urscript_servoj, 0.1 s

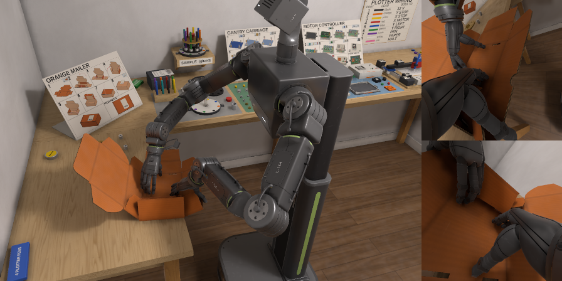R joints 47 32 -70 90 65 -48 -17, 499 -37 862, 1 1 -100, 41 91 1, 81, tips 12 -14 102, 18 88 104, 4 92 103, -10 93 100, -24 91 84. L joints 43 44 -79 119 33 -60 34, 384 69 863, -9 8 -99, -71 69 12, 81, tips 18 22 97, 17 -99 98, 3 -104 96, -10 -99 97, -23 -97 79. Torso joints 801. Base. Camera 522 986 1769, -18 -80 -57, -98 22 1
servoj([0.8229, 0.5533, -1.2233, 1.5637, 1.1290, -0.8464, -0.2948]) # right
rq_move(0) # right
set_thumb([0.012, -0.014, 0.102]) # right
set_index([0.018, 0.088, 0.104]) # right
set_middle([0.004, 0.092, 0.103]) # right
set_ring([-0.010, 0.093, 0.100]) # right
set_little([-0.024, 0.091, 0.084]) # right
servoj([0.7439, 0.7659, -1.3815, 2.0838, 0.5824, -1.0548, 0.6020]) # left
rq_move(0) # left
set_thumb([0.018, 0.022, 0.097]) # left
set_index([0.017, -0.099, 0.098]) # left
set_middle([0.003, -0.104, 0.096]) # left
set_ring([-0.010, -0.099, 0.097]) # left
set_little([-0.023, -0.097, 0.079]) # left
set_torso([0.801])
set_base([0.000, 0.000, 0.0000])

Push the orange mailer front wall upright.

servoj([0.8179, 0.5452, -1.2291, 1.5424, 1.1275, -0.8418, -0.3040]) # right
set_index([0.018, 0.092, 0.102]) # right
set_middle([0.003, 0.093, 0.104]) # right
set_little([-0.024, 0.091, 0.083]) # right
servoj([0.7696, 0.7644, -1.3737, 2.0996, 0.6325, -1.0988, 0.5960]) # left
set_thumb([0.014, 0.016, 0.099]) # left
set_index([0.017, -0.097, 0.099]) # left
set_middle([0.003, -0.101, 0.098]) # left
set_little([-0.024, -0.094, 0.081]) # left
set_torso([0.800])
set_base([0.000, 0.000, 0.0001])
